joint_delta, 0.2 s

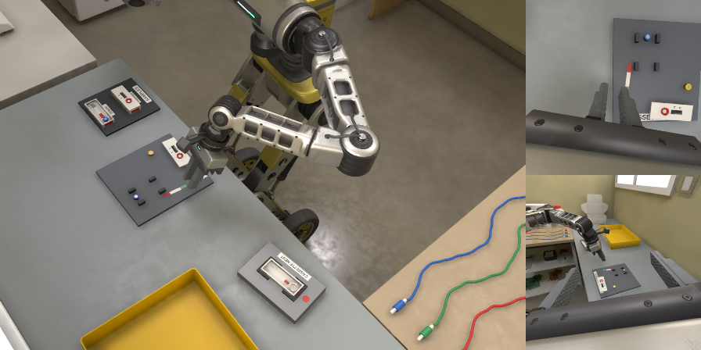R joints 42 40 0 131 -79 73 -22, 365 -111 330, 31 93 -19, 92 -25 28, 110. L joints 80 69 -80 125 -111 77 49, 438 254 78, 41 -5 -91, -14 -99 -1, 18. Torso joints 320. Base. Camera 830 944 1141, -41 -45 -79, -81 59 8

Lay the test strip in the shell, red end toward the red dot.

R499500500501500500500500 L478428486496441531623500 B500500500
